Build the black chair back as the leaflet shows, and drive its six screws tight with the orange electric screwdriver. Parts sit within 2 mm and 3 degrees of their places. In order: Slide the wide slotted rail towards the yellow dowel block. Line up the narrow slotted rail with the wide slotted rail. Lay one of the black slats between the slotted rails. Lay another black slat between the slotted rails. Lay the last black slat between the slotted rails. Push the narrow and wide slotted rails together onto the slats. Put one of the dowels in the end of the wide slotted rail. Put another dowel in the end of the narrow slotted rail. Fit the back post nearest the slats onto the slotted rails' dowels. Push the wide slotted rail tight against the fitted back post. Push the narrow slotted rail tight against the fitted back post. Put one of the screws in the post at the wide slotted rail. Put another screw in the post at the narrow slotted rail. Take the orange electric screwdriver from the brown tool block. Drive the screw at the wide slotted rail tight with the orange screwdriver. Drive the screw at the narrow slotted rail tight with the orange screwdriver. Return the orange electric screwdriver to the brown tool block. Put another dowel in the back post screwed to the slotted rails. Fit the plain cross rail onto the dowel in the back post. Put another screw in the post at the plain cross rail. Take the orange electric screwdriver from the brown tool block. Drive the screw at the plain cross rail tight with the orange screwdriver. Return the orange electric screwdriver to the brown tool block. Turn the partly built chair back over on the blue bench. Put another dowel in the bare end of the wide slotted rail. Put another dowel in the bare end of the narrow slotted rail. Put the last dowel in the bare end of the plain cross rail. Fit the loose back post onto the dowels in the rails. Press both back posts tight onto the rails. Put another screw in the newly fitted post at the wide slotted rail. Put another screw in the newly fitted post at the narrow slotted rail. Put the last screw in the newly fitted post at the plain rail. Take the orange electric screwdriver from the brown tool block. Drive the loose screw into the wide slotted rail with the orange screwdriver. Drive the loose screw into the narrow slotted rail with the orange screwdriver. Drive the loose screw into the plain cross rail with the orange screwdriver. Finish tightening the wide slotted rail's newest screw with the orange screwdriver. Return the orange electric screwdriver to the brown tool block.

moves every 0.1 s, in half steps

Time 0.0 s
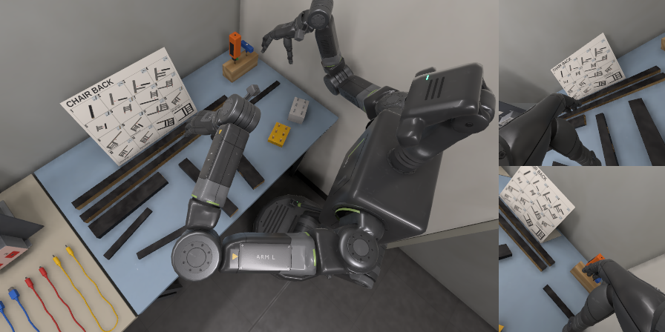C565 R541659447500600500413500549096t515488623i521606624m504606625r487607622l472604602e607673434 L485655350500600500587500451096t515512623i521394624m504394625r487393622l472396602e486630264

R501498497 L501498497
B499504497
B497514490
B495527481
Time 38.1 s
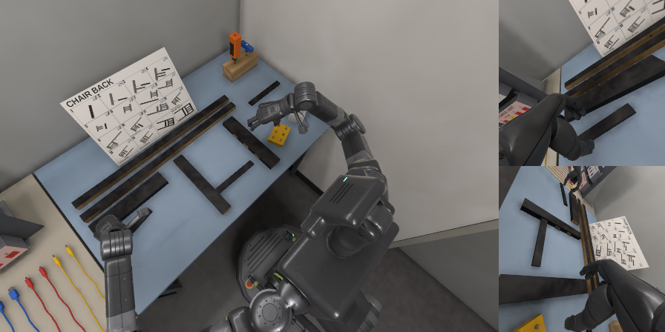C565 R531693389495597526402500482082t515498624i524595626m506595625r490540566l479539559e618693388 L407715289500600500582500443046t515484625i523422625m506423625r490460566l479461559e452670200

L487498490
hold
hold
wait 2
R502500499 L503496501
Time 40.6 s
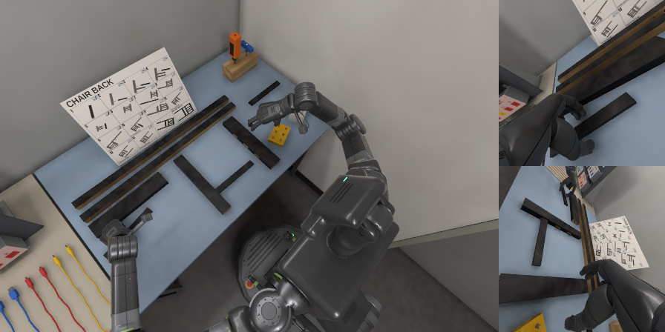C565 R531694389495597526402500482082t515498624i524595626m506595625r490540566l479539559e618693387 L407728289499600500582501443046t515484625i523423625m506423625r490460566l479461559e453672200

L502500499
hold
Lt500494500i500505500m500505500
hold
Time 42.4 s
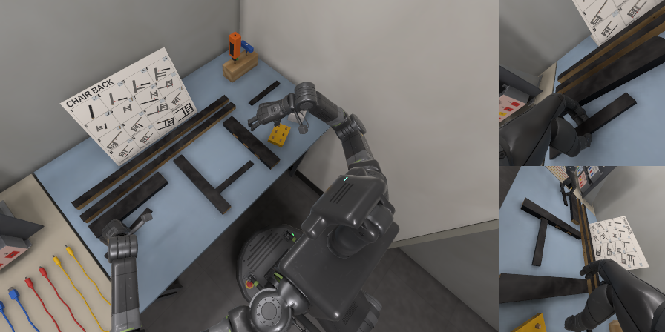C565 R531694389495597526402500482082t515498624i524595626m506595625r490540566l479539559e618693387 L407728289499600500582501443021t515473624i524436625m506437625r490460561l479461555e453673200

R499498498498498501500 L502484499
R499502498497492499500 L502460499r500499497l500499498
R499506496495484498500 L513438510
R498510494491478495500 L534430527498502501500
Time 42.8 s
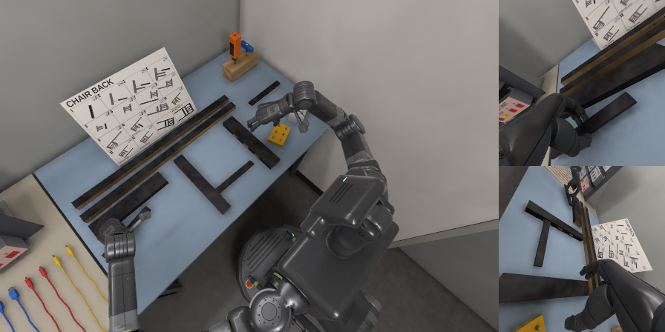C565 R531695389495597524403500476082t515498624i524595626m506595625r490540566l479539559e618693387 L407722290499600501582501443021t515473624i524436625m506437626r490459557l479460552e453671200

R495516493489472494500 L558446548i499506499r499499499l500499499
R491518493487468494500 L573472566500504500500
R491518493486468493500 L579496570500506500500e482504552
R493516492486468493500 L582500571500506500500m500507497r500499499l500499499e482504559
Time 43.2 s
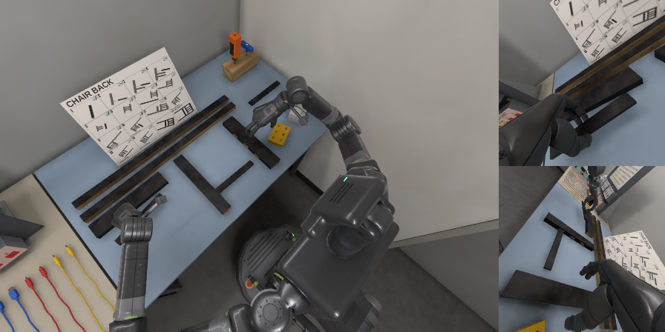C565 R529699387495599513410502456082t515498624i524595626m506595625r490540566l479539559e613695387 L421715302499600500581501441021t515473624i524436625m506437626r490458557l478459551e450671208

R493516492487466494500 L583500573500506500500e483508565
R493518492487466494500 L585502572500506500500e486512572
R493516494489472494500 L582502571500504500500e488512578
R496510495494480496500 L582502571500504500500e492510583
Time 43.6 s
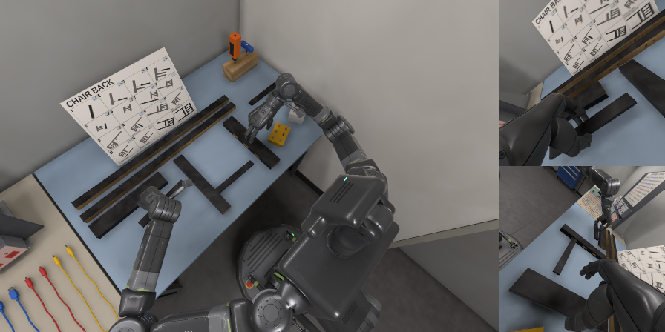C565 R527702385498600503423501436082t515498624i524595626m506595625r490540566l479539559e607696387 L439716317499600500579501438021t515473624i524436625m506437625r490458556l478458551e447673222

R499506496495488498500 L585502572499506498500e495512586
R499502496497492497500 L582500571500506500500e501510590
R499502496497494499500 L582502571500506500500e505510593
L582502571500506500500e512508594
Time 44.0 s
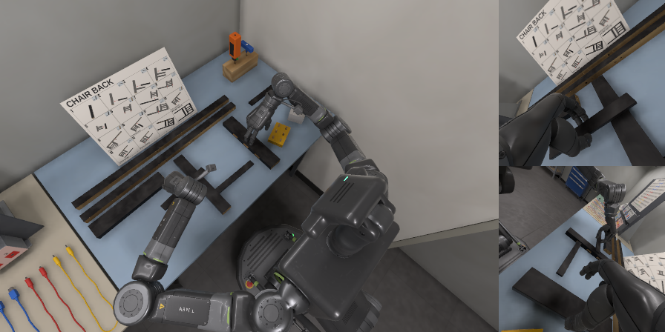C565 R526704385500600500428500430082t515498624i524595626m506595625r490540566l479539559e604696387 L456717332499600500576500435021t515473624i524436625m506437625r490458556l478458551e447675241

L582502571e518510594
L582500571502504499500e524506594
L583502568502506499500e528504592
L581502569500506500500
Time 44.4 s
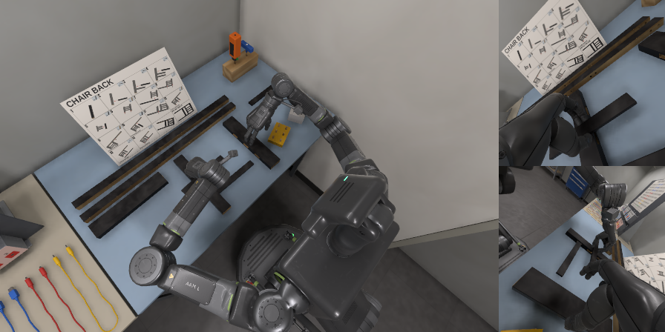C565 R526704385499600500429500430082t515498624i524595626m506595625r490540566l479539559e604696387 L474718347500600500574500432021t515473624i524436625m506437625r490458556l478458551e452676261

L579502570500506500500
L581500569502506499500
L568508557
L545522538501502502500
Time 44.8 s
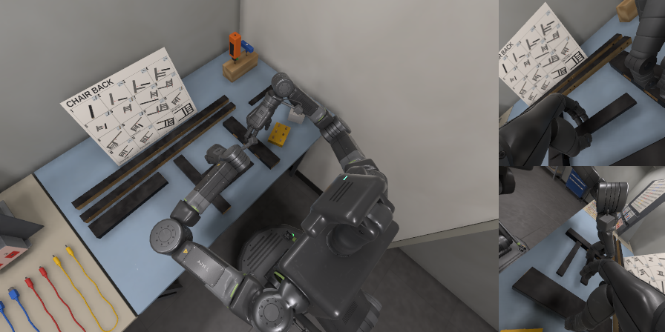C565 R527704385499600500428500430082t515498624i524595626m506595625r490540566l479539559e604696387 L490719361500600500571500430021t515473624i524436625m506437625r490458556l478458551e461678279

L524534516501502502500e519512520
L507538502
L499526496
hold
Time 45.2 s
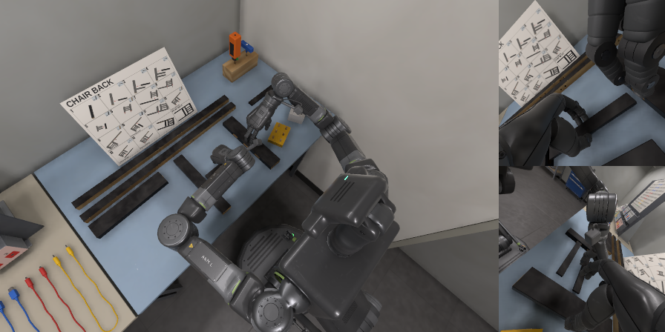C565 R526704385499600500428500430082t515498624i524595626m506595625r490540566l479539559e604696387 L493726363499600500571501429021t515473624i524436625m506437625r490458556l478458551e464681281

L499500498
hold
hold
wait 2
R500496496 L498498494
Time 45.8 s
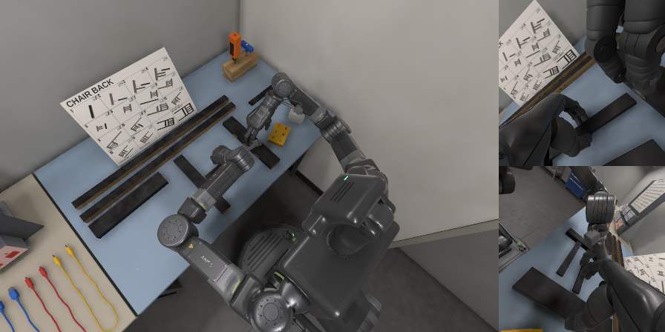C565 R526704385499600500428499430082t515498624i524595626m506595625r490540566l479539559e604696387 L493727363499600500570501429021t515473624i524436625m506437625r490458556l478458551e464681281

hold
R499498496
hold
hold
L502492493501502497500
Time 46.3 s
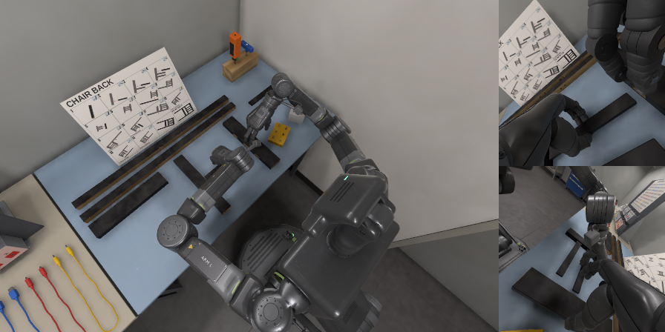C565 R526704385499600500428500430082t515498624i524595626m506595625r490540566l479539559e604696387 L492727363499600500570501429021t515473624i524436625m506437625r490458556l478458551e463681280

L502488488
L501490491502502499500
hold
hold
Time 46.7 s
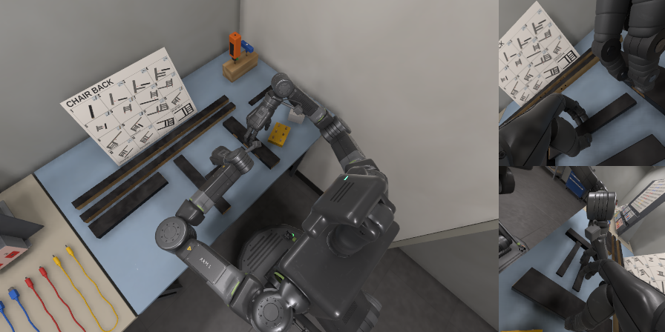C565 R526704385499600500428499430082t515498624i524595626m506595625r490540566l479539559e604696387 L493725362500600501570501428021t515473624i524436625m506437625r490458556l478458551e462681279

hold
L496500495
L493500492502502499500i499507498r500499500
L493502492
L495502493
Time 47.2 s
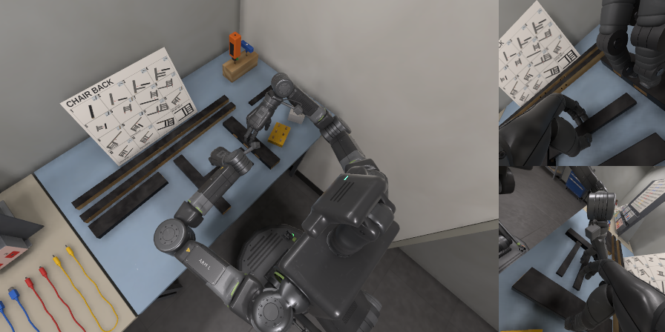C565 R526704385499600500428500430082t515498624i524595626m506595625r490540566l479539559e604696387 L491726361500600502569501428021t515473624i524437625m506437625r490457556l478458551e462682277

L498504494
L498502494
L498502494
L496502495
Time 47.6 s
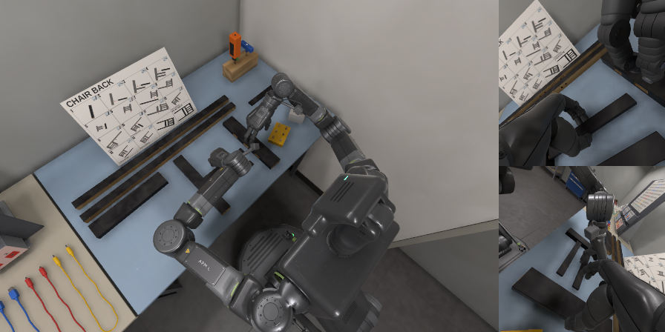C565 R526704385499600500428499430082t515498624i524595626m506595625r490540566l479539559e604696387 L491727361500600502569501427021t515473624i524437625m506437625r490457556l478458551e461682277

L496500495
L495496493
L494496490
L491496488
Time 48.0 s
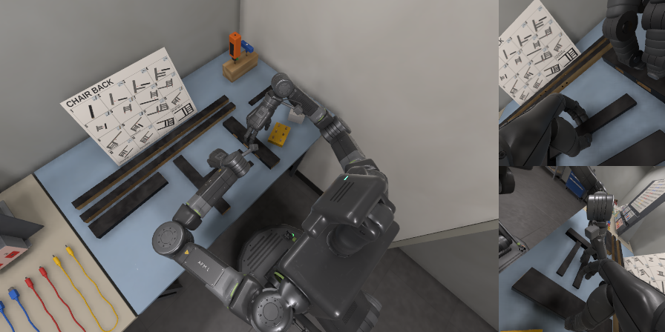C565 R526704385499600500428499430082t515498624i524595626m506595625r490540566l479539559e604696387 L490727360500600502569501428021t515473624i524437625m506437625r490457556l478458551e460682275

L494498490
hold
hold
hold
Lt500494499i499504499m500503499
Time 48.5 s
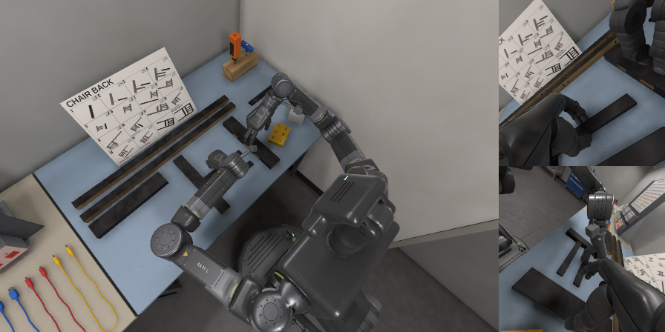C565 R526704385499600500428499430082t515498624i524595626m506595625r490540566l479539559e604696387 L489727359500600502569501428021t515473624i524437625m506437625r490457556l478458551e460682274

Lt501500500i500501500m500501500
Lt500501500i500499500m500499500
Lt500501500i500498500m500498500
Lt500501500i500497500m500497500
Lt500502500i500497500m500497500
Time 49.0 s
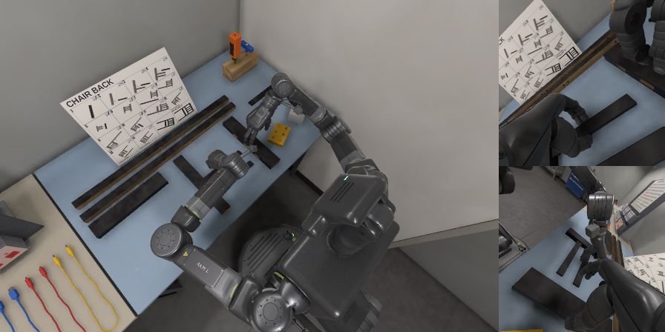C565 R526704385499600500428500430082t515498624i524595626m506595625r490540566l479539559e604696387 L489727359500600502569501428026t515475624i524434626m506435625r490457556l478458551e460682274

Lt500508500i500490500m500490500r500502503l500501503
Lt500507500r500503504
Lt500504500r500502506l501502506
Ll501501503
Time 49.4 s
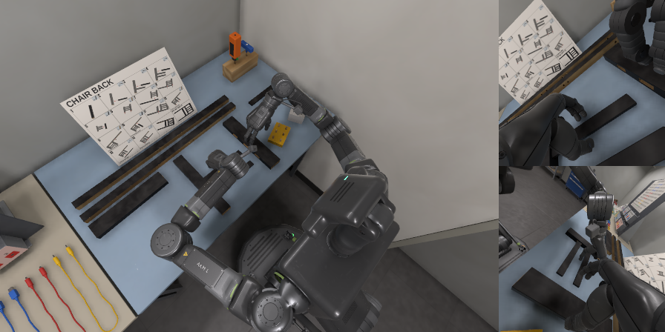C565 R526704385499600500428500430082t515498624i524595626m506595625r490540566l479539559e604696387 L489727359500600502569501428042t515482624i524425626m506425625r490460560l478459554e460682274

hold
Lr500500502l500500502
Lr500500502
Lr500500502
Lr500500502l500500502
Lr500500502
hold
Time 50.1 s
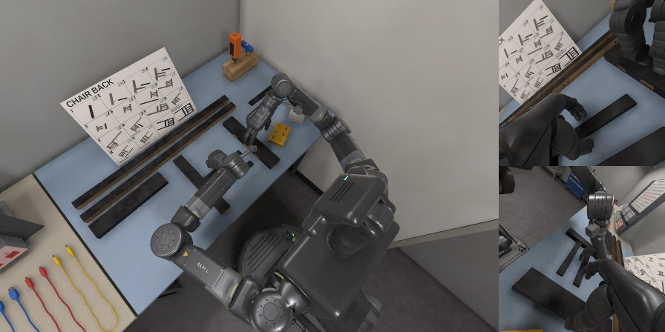C565 R526704385499600500428499430082t515498624i524595626m506595625r490540566l479539559e604696387 L489727359500600502569501428042t515482624i524425626m506425625r490460565l478460559e460682274

R502498506500504500500t500505500i500496500m500495500 L499484498l501501501
R504500522500514500500t500511500i500490500m500489500 L499458496500502500500
R506502543500526500500t500512500i500489500m500488500 L496440491500512500500t500505500i500495500m500495500e486464493
R510506556500532500500t500511500i500489500m500488500 L493438483500526500500t500511500i500489500m500489500
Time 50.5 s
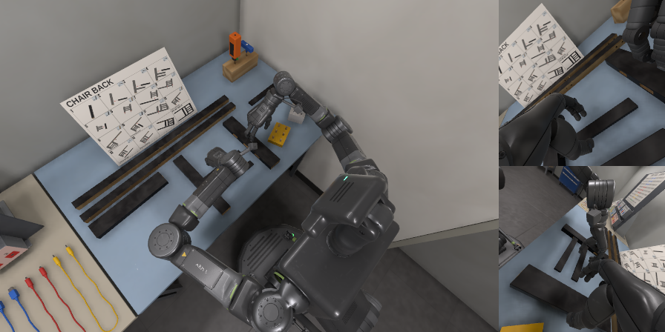C565 R527704390499600500422499438064t515507625i524587626m506586625r490540566l479539559e607696387 L489720358500600501566501425044t515482624i524424626m506424626r490460566l479461560e458678274

R508508564500536500500t500509500i500490500m500495500 L490448476500534500500t500512500i500488500m500488500
R509508565502540499500t500503500i500496500m500495500 L488460475500538500500t500509500
R509506565502540499500t500502500i500496500m500497500 L488472475500540500500
R509506565500538500500m500498500 L488478475500540500500
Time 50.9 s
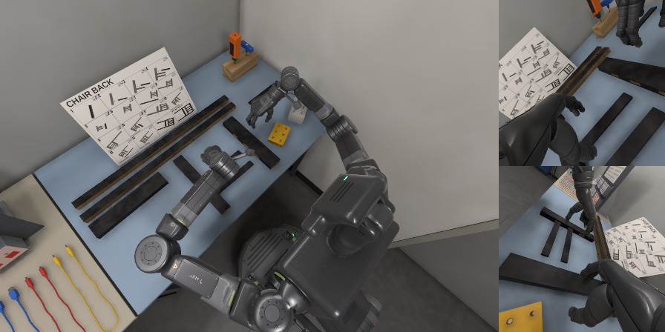C565 R529706403500600500408500461050t515514625i524579626m506579625r490540566l479539559e611695387 L486712354500600501544501410067t515494624i524412626m506412626r490460566l479461560e453674265

R510506567500538500500t500511499i499493499m500495499r500500499l500500499 L488480475500538500500
R509508565502538499500t500501500i500499500m500499500r500500501l501500500 L490480474500538500500
R509506565503538501500t499500500i500501500 L490480476500538500500e486488458
R511506565501538502500t500496500r500500501l500500501 L489480477500538500500e486488460
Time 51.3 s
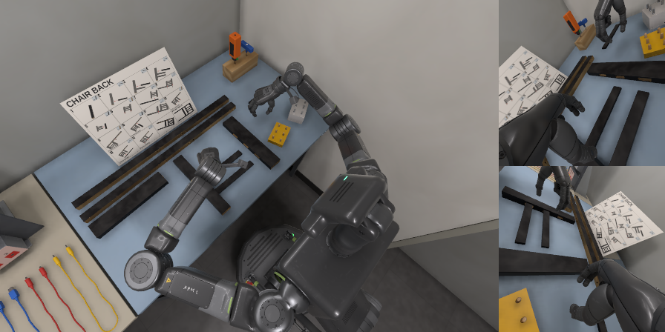C565 R531709418500600500401500488043t515518624i524576626m506576625r490540566l479539559e614694388 L484708349500600501518501402068t515495624i524412626m506412625r490460566l479461560e449672256

R511506567500540500500m500501500 L488480475500538500500e490492463
R509508565502540499500 L488480475500540500500e490496465
R506506564503538501500 L488480475502538499500e494496470
R508508564501538502500 L488482475500538500500
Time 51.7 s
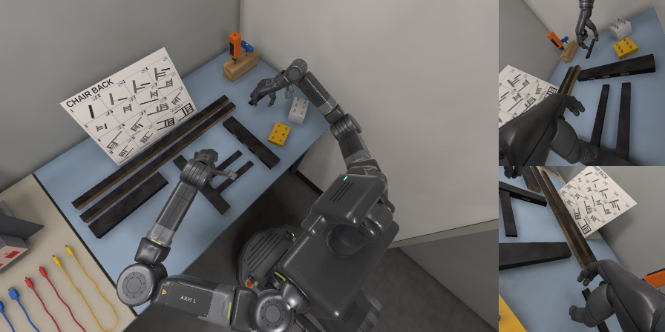C565 R533711432499600500401499517046t515516624i524577626m506577625r490540566l478539560e614693388 L481704344500600501489501401068t515495624i524412626m506412625r490460566l479461560e447671249

R509506565500538500500 L488480475500538500500
R509508565502538499500 L488480475500540500500
R509506565502538499500 L490480474500540500500
R509506565502538499500 L489482477500538500500
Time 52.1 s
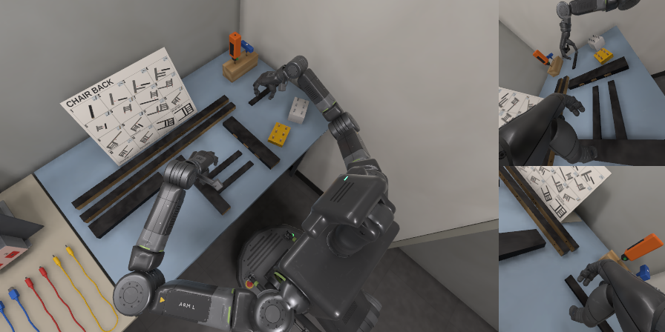C565 R535713447499600500410499543046t515516624i524577626m506577625r490540566l478539560e611691389 L479700339500600501461501408068t515495624i524412626m506412625r490460566l479461560e447671245

R509506565502538499500 L489482477500538500500
R508506564503538501500 L488480475500538500500
R508504553503532501500 L490482476498536501500
R506502536502524499500 L492484480498530501500
